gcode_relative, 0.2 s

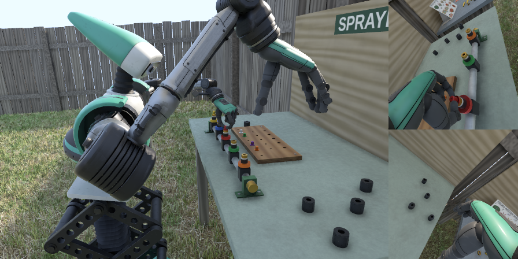R 452 -398 356, 1 0 -100, 100 0 1, 96, tips 15 -12 123, 21 106 124, 4 106 125, -13 107 122, -28 104 102. L 465 197 121, 5 -4 -100, -54 84 -7, 2, tips 18 -34 106, 19 -57 108, 7 -45 63, -11 -43 56, -22 -41 51. Base. Camera 217 -891 485, 9 95 -31, 99 -11 -5

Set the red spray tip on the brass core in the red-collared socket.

T2 G91 G1 X0.0 Y0.0 Z0.0 A0.0 B0.0 C0.0 S0.0
T2 M100 (thumb) -0.1 3.2 1.3
T2 M100 (index) -1.6 -5.8 3.6
